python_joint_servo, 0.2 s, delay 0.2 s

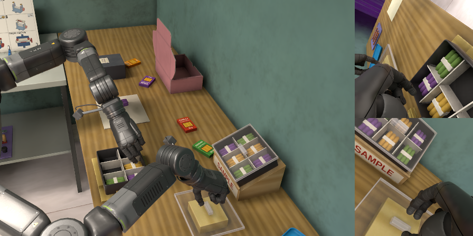R joints 95 51 -77 84 -115 66 -146, 652 -300 81, 4 0 -100, 100 4 4, 26, tips 15 26 125, 24 67 126, 7 67 125, -10 40 66, -22 39 60. L joints 110 21 -95 104 81 -52 -4, 485 -65 87, 36 10 -93, -7 99 8, 25, tips 15 -19 124, 15 -74 126, 6 -44 74, -10 -40 66, -21 -39 60. Torso joints 187. Base. Camera 332 -930 853, 26 77 -58, 95 -29 4
right.servo_j([1.654, 0.883, -1.346, 1.473, -2.002, 1.149, -2.547])
right.gripper.move(0.026)
right.move_thumb(0.015, 0.026, 0.125)
right.move_index(0.024, 0.067, 0.126)
right.move_middle(0.007, 0.067, 0.125)
right.move_ring(-0.010, 0.040, 0.066)
right.move_little(-0.022, 0.039, 0.060)
left.servo_j([1.927, 0.362, -1.662, 1.823, 1.408, -0.913, -0.067])
left.gripper.move(0.025)
left.move_thumb(0.015, -0.019, 0.124)
left.move_index(0.015, -0.074, 0.126)
left.move_middle(0.006, -0.044, 0.074)
left.move_ring(-0.010, -0.040, 0.066)
left.move_little(-0.021, -0.039, 0.060)
torso.move(0.187)
base.move(0.000, 0.000, 0.000)

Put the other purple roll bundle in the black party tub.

right.servo_j([1.655, 0.883, -1.346, 1.473, -2.001, 1.149, -2.548])
right.move_index(0.023, 0.067, 0.125)
left.servo_j([1.901, 0.623, -1.636, 1.863, 1.622, -0.921, -0.329])
left.move_thumb(0.015, -0.020, 0.124)
left.move_ring(-0.010, -0.041, 0.065)
